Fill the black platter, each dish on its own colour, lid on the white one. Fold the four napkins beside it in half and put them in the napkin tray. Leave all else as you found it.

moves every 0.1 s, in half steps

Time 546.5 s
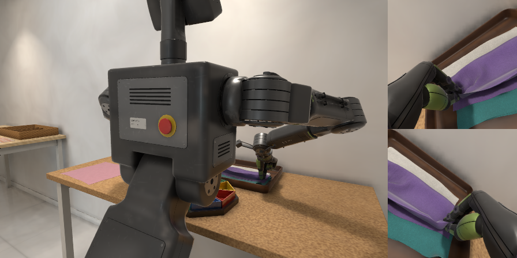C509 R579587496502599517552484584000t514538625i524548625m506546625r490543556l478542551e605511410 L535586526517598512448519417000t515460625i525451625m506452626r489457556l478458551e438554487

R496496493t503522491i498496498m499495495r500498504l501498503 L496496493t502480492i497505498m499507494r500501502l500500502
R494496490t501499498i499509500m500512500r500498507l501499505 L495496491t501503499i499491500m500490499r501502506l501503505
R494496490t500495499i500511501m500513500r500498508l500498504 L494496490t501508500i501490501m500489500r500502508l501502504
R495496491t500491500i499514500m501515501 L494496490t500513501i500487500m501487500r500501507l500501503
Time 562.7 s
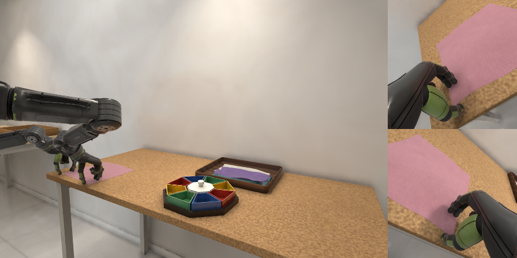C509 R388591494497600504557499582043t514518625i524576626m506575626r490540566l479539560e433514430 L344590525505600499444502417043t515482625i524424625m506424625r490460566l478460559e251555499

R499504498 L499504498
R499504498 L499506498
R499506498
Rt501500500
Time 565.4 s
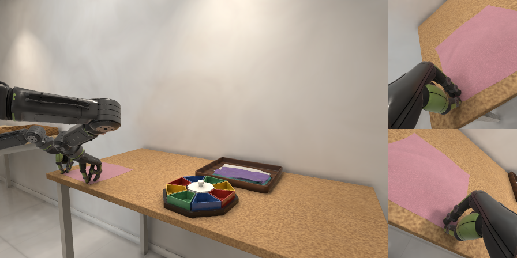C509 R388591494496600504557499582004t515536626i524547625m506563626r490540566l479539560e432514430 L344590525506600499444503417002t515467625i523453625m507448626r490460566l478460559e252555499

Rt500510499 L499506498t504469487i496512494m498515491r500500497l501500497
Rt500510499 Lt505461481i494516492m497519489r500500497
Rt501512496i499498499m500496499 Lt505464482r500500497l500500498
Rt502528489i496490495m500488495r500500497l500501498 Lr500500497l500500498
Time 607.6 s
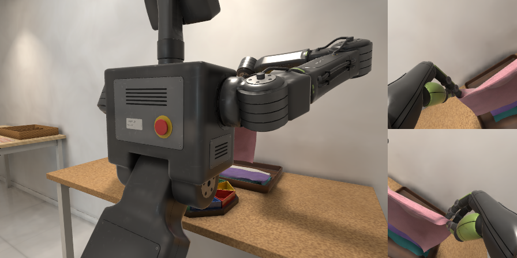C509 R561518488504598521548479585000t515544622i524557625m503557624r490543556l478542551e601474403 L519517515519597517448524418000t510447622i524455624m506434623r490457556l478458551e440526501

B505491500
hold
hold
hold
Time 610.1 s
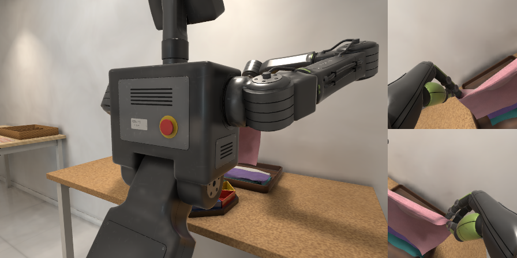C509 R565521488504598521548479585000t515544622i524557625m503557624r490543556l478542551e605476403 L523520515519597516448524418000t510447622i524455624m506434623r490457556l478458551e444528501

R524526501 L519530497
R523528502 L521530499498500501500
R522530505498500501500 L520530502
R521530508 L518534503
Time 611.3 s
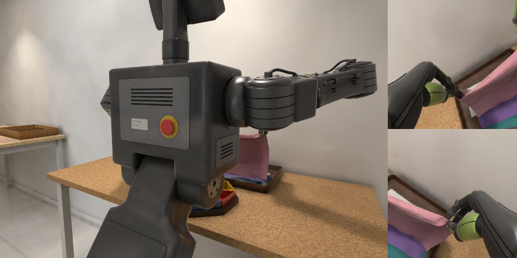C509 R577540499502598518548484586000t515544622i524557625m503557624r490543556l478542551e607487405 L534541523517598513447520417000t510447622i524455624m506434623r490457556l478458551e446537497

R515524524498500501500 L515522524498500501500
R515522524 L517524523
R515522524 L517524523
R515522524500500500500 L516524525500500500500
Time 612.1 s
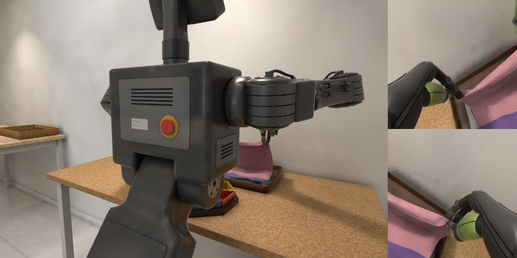C509 R584552510501599515548486586000t515544622i524557625m503557624r490543556l478542551e604494412 L541553534516598510447517417000t510447622i524455624m506434623r490457556l478458551e451539496

R514524522500500500500 L515524524
R514524522498500501500 L515522524498500501500
R514524522 L515524524e517494501
R514524522 L517524523
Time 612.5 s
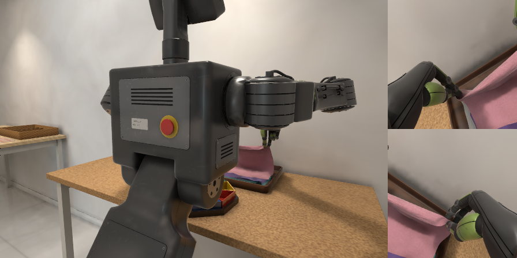C509 R587557515500599514548487587000t515544622i524557625m503556624r490543556l478542551e602497415 L545558540515598509447516417000t510447622i524455624m506434623r490457556l478458551e454539495

R514526522501500502500 L515524524500498500500
R514526522499500503500 L515526524
R514524522 L515526524498500501500
R514524522 L516524521
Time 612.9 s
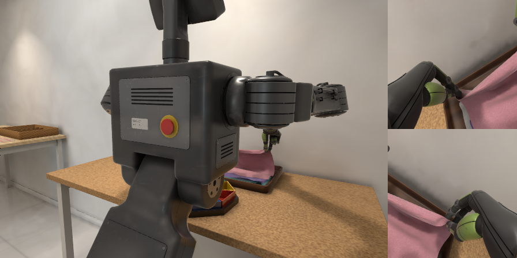C509 R591564520499599514548489587000t515544622i524557625m503556624r490543556l478542551e599501419 L549565545514599508447514416000t510447622i524455624m506434623r490457556l478458551e458539495

R512522519500502500500 L513520520
R511518517498500501500 L511518517500500500500
R509514514 L509514514
R505508508500500500500 L505508508
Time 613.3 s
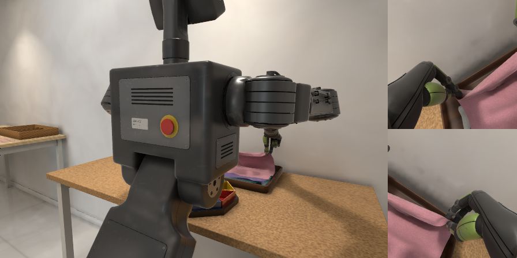C509 R593568524499599512548490587000t515544622i524557625m503556624r490543556l478542551e596505422 L551569549514599507447514416000t510447622i524455624m506434623r490457556l478458551e462539494

R503504501 L502504503
hold
hold
hold
R497502495 L500500496
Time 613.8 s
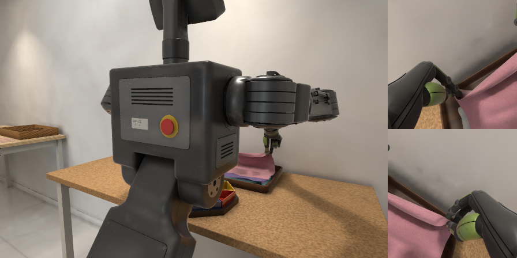C509 R593568524499599513548490587000t515544622i524557625m503556624r490543556l478542551e595505423 L551569550514599508447514416000t510447622i524455624m506434623r490457556l478458551e462539494

R497506492 L497506492
R497512488 L497510488
R498514485 L496512486
R494514483 L495512484
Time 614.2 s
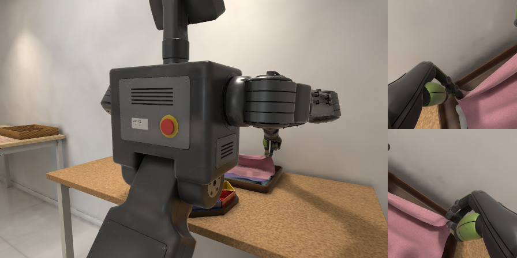C509 R593571522499599513549490587000t515544622i524557625m503556624r490543556l478542551e596506422 L551572548514599508447514416000t510447622i524455624m506434623r490457556l478458551e461541493

R492514479502500499500 L491512482
R489514479 L488510481
R489512479 L487510480502500499500
R489510479502500499500 L487510480
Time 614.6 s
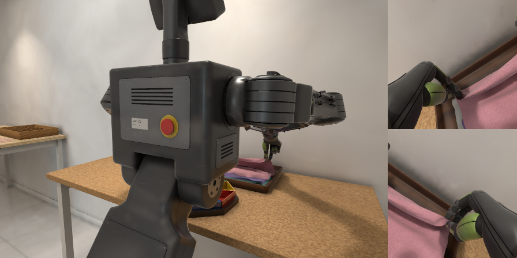C509 R591574518499599513548489587000t515544622i524557625m503556624r490543556l478542551e598507419 L549574544514599508447515416000t510447622i524455624m506434623r490457556l478458551e458544492

R488510477 L487508480
R486510478502500499500 L489506479502500499500
R486510478502500499500 L487506480
R486508478503500498500 L485508481
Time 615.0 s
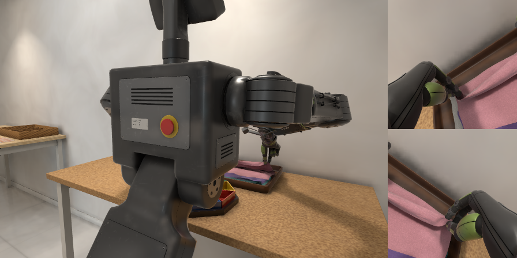C509 R588577514500599515548487587000t515544622i524557625m503556624r490543556l478542551e600509417 L546577540515598509447516417000t510447622i524455624m506434623r490457556l478458551e454547491

R488508477 L487508480
R487508475502502499500 L489506479502500499500
R485506476502500499500 L487506480e482506497
R485504476503500498500 L485504481502500499500
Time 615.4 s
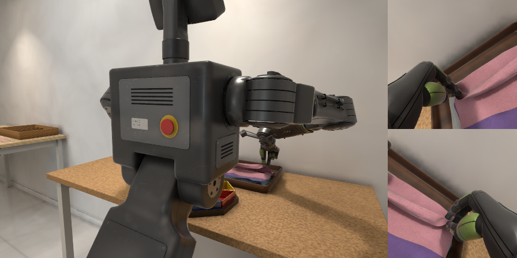C509 R585579509501599516548485586000t515544622i524557625m503556624r490543556l478542551e602510414 L544578536515598510447517417000t510447622i524455624m506434623r490457556l478458551e450549490

R486504478 L486504478502500499500
R487502480502500499500 L489502479
R490502480502500499500e504498495 L489500483502500499500
R492502484 L491502486
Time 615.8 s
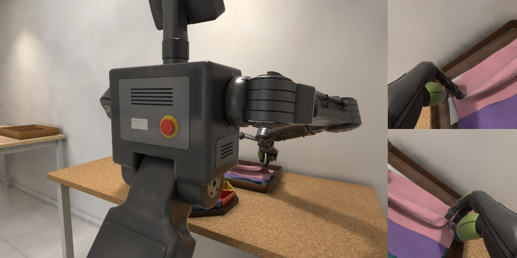C509 R583580505502598518548483586000t515544622i524557625m503556624r490543556l478542551e604511412 L541579533516598511447518417000t510447622i524455624m506434623r490457556l478458551e447550489

R494500490 L494502490
R496498493 L496498493
hold
L499498498
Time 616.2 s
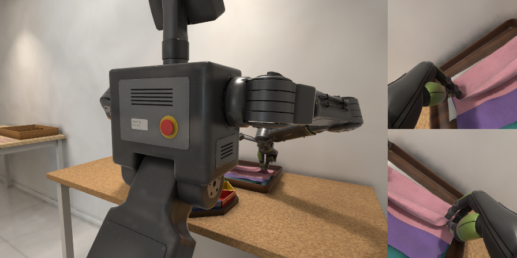C509 R582580504502598518548483586000t515544622i524557625m503556624r490543556l478542551e604511411 L541580531516598511448518417000t510447622i524455624m506434623r490457556l478458551e446551488

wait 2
R499500498 L499500498
R500502500502500499500 L500502500
R500504500 L500506500502500499500
R500508500 L501508502
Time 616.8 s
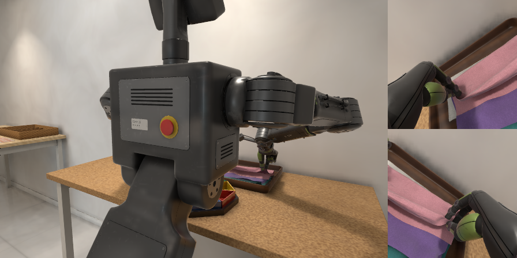C509 R582581504503598519548482586000t515544622i524557625m503556624r490543556l478542551e604511411 L541581532516598512448519417000t510447622i524455624m506434623r490457556l478458551e446551488

R500508500 L501508502
R500508500 L502508503
R501508502 L502508503
R501508502 L504508502
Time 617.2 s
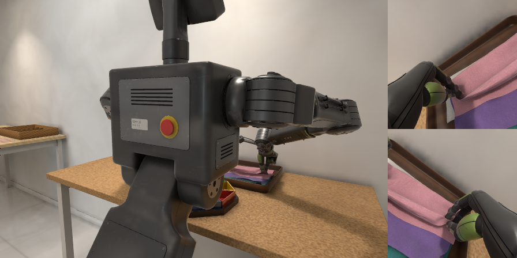C509 R582583505503598519548482586000t515544622i524557625m503556624r490543556l478542551e604513412 L541583533517598512448519417000t510447622i524455624m506434623r490457556l478458551e446552487

R501504502 L503504501
R500502500 L500502500
hold
hold
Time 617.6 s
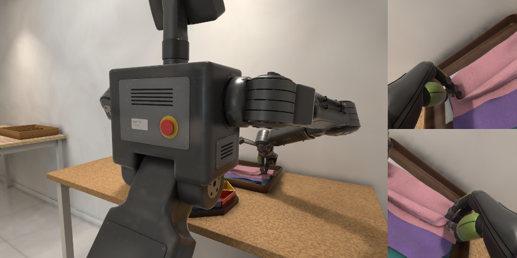C509 R583585505503598519548482586000t515544622i524557625m503556624r490543556l478542551e603513412 L542584533517598512448519417000t510447622i524455624m506434623r490457556l478458551e447552487

hold
R500498496t504526487i497485494m502486493r499500500 Lt509473486i495512494
R498498494t502511495i498493497m502493497r500499502l500500501 L498498497t507490495i498503498m500511499r500502504l501502502
R497498492t500494501i499502500m502502500r500498507l501498505 L497498495t506514501i500488501m500505501r500504506l500501504
R496498493t500487502i500505500m502506501r500498505l501498507 L496498493t507512501i502489501m500508501r500501505l500502505
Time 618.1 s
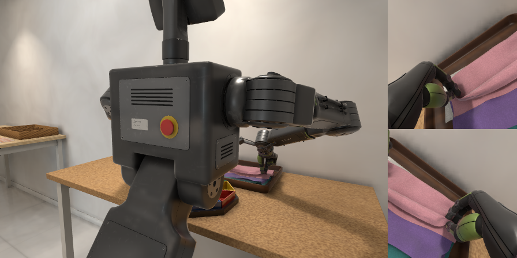C509 R582585504503598519548482586002t516541623i523558625m505557624r490541560l478540555e603514412 L541584533517598512448519417000t510453622i523451624m506437625r490460561l478460554e446552487

R496498493t499485502i501508501m502509501r500499503 L496496493t507524502i501482502m500501501r500500503
R496498493r500500502l500499504 L497496495t506519502i500485501m500500501r500500502l500500502
R496498493t500493500i500505500m501506500r500500502l500500502 L497498495t501515500i499488500m500493500r500500502l501500502
R496498493t500495500i500504500m500504500r500500502 L498498494t499505500i500495500m500495500r500500502
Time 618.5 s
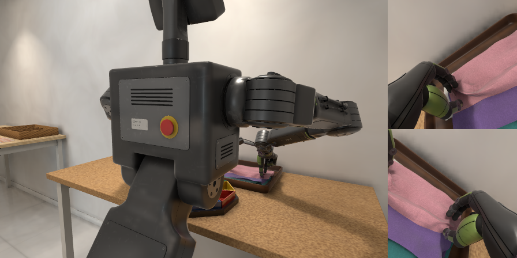C509 R581585503503598519548482586025t515527624i524566625m506567625r490540564l478539560e604514411 L541584532517598512448519417026t517475624i524433625m506435625r490460564l478461557e446553487

R496496493m500503500r500500502 L498498494t498502500i500497500m500494500r500500502l500500502
Ri500502500m500502500r500500502 L497498495r500500502l500500502
R498498497 L497498495
Rr500500501
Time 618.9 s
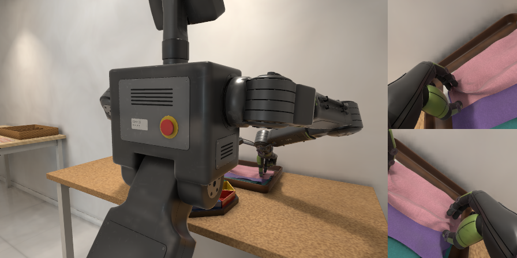C509 R581585503503598519548482586030t515524624i524569625m506569625r490540566l478539560e604514411 L540584531517598512448519417030t515476624i524431625m506431625r490460566l478461559e445553487

hold
hold
R501494497 L499496498
R500490496 L499494498
R500484496 L500492500498500501500
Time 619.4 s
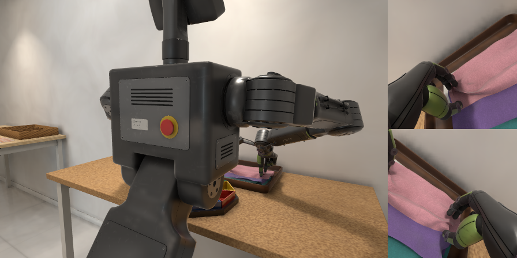C509 R581584502503598519548482586030t515524624i524569625m506569625r490540566l478539560e604513410 L540584531517598512448519417030t515476624i524431625m506431625r490460566l478461559e445553487

R500482496 L498492501
R502480496498500501500 L498490501498500501500
R501482494 L497490499
R501480494 L499488498498500501500
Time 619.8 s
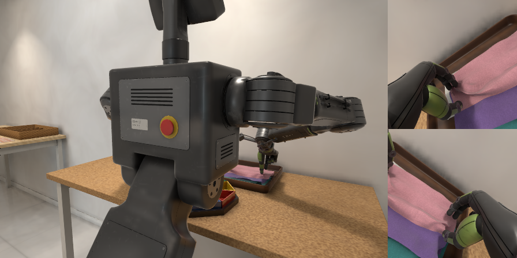C509 R581580502502598518548483586030t515524624i524569625m506569625r490540566l478539560e605511410 L540582531516598511447517417030t515476624i524431625m506431625r490460566l478461559e446552487

R501480494 L500490500
R500482496498500501500 L500490500498500501500
R500486496
R501488497 L499494498498500501500
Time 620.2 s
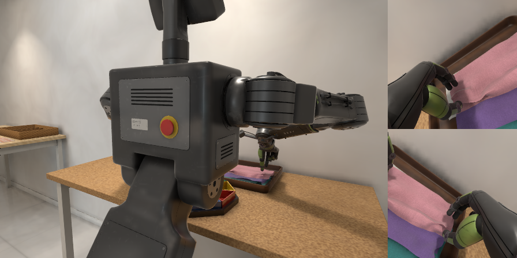C509 R582577501502598517548484586030t515524624i524569625m506569625r490540566l478539560e606509409 L540581531515598509447516417030t515476624i524431625m506431625r490460566l478461559e446551488

R501490497 L499494498
R501492497
hold
hold
hold
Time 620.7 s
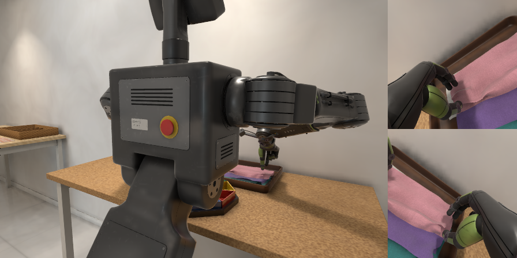C509 R582576501502599517548484586030t515524624i524569625m506569625r490540566l478539560e606508409 L540581531515599509447515416030t515476624i524431625m506431625r490460566l478461559e446551488

R498496497t500495500i500505500m500505500 L497492499t500505500i500495500m500495500
R500494496 L496486498
R500490496 L493482497
R498488494 L492480495
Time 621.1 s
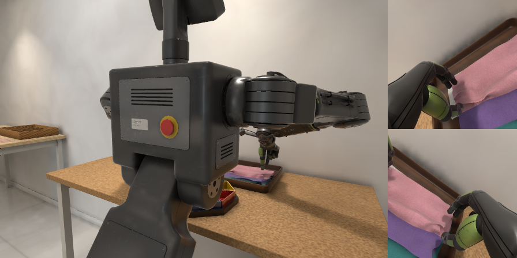C509 R582575500502598517548484586039t515520624i524574625m506574625r490540566l478539560e606508408 L539578531515599509447515416039t515480624i524426625m506426625r490460566l478461559e446550489

R499488491 L490476495
R500488493498500501500 L487476494
R500488493 L486478492499502503500e492486510
R500488493498502501500 L487480491
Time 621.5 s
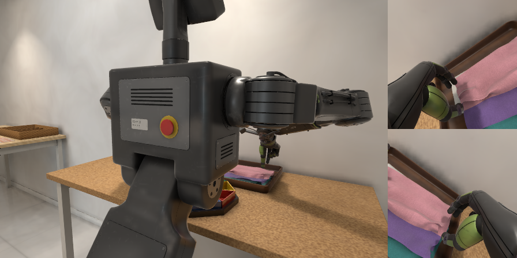C509 R582573499501599516549485586040t515520624i524574625m506574625r490540566l478539560e607506407 L537574530514599509446515417040t515480624i524426625m506426625r490460566l478461559e444549490

R500488493 L487480491498500501500
R500488493 L489482493
L491484494
R500494496498502501500 L494488494
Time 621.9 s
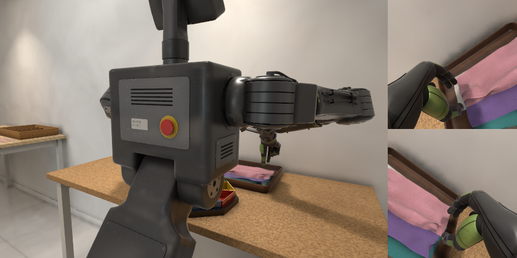C509 R582571498501599516549486586040t515520624i524574625m506574625r490540566l478539560e608505406 L535571529514599508447514417040t515480624i524426625m506426625r490460566l478461559e442547491

hold
R499496498500500500500
hold
hold
R501488490t500489500i500512500m500511500 L492488495t500512500i500488500m500488500
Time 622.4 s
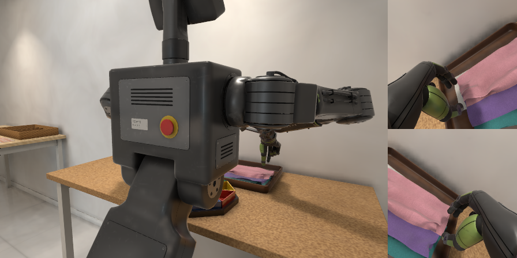C509 R582571498501599515550486586040t515519624i524574625m506575625r490540566l478539560e608505406 L535570529514599508447514417041t515481624i524425625m506425625r490460566l478461559e442547491

R503476482t500480500i500520500m500520500 L484476494t500520500i500480500m500480500
R506464475 L477466491
R507458470498500501500 L474460488
R508454464 L468456487499500503500
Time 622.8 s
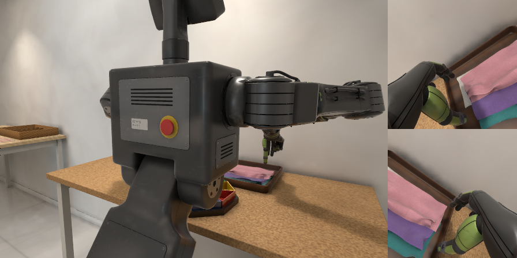C509 R584563493500599515550487586078t514500624i524594625m507594625r490540566l478539560e610501402 L530563527514599508447514417079t515500624i524406625m506406625r490460566l478461559e439545492

R509452461i500501500 L464454487
R510456456497500499500 L460458485
R510462451 L456464483
R509468447 L453468482
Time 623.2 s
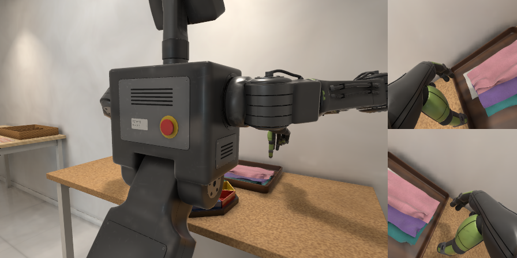C509 R586555483500599514550488586080t514499624i524594625m507594625r490540566l478539560e614496393 L521555524513599508447514417080t515501624i524406625m506406625r490460566l478461559e433542493

R507472444497502499500 L451472482
R509474443 L449474480
R509474443 L449474480501498502500
R509474443500502500500e507484448 L448474481e456476497
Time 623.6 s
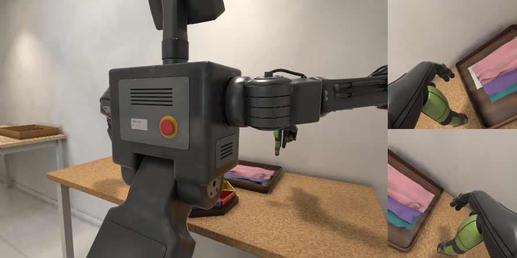C509 R587549471501599513551488585080t514499624i524594625m507594625r490540566l478539560e616494382 L510549520512599509447514416080t515501624i524406625m506406625r490460566l478461559e423539492

R509476443497504499500 L449476480
R508478450 L453478482
R507480455 L460480485
R506484465 L469484489
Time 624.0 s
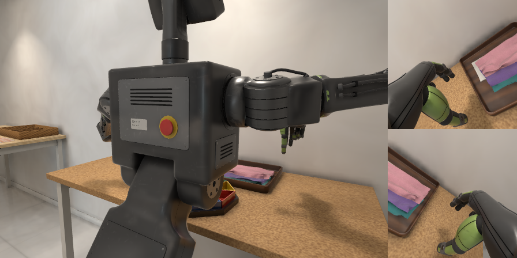C509 R589545461501599512552489584080t514499624i524594625m507594625r490540566l478539560e617491371 L501545517512599509447514416080t515501624i524406625m506406625r490460566l478461559e413534491

R503488475 L477488491
R500494486
L496496498
R500498500500502500500
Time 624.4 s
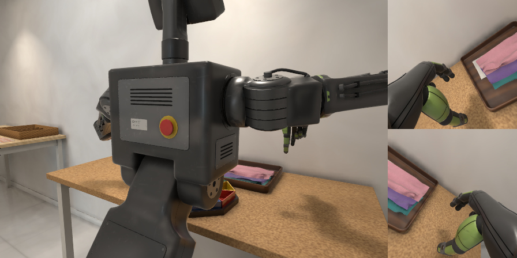C509 R589544458501599512552489584080t514499624i524594625m507594625r490540566l478539560e617491367 L499544516512599509447514416080t515501624i524406625m506406625r490460566l478461559e411533490

L499498498
hold
hold
hold
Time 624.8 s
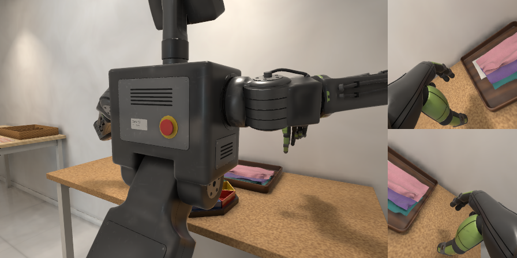C509 R589544458501599512553489584080t514499624i524594625m507594625r490540566l478539560e617491368 L499544516512599509447514416080t515501624i524406625m506406625r490460566l478461559e411533490

hold
hold
hold
hold
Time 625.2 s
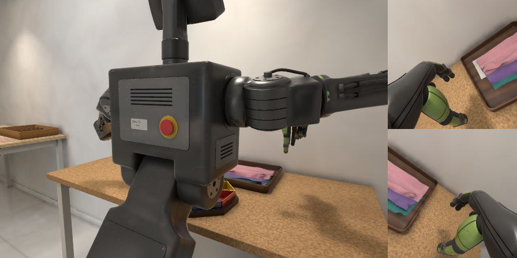C509 R589544459501599512553489584080t514499624i524594625m507594625r490540566l478539560e617491368 L499544516512599509447514416080t515501624i524406625m506406625r490460566l478461559e411533490

done
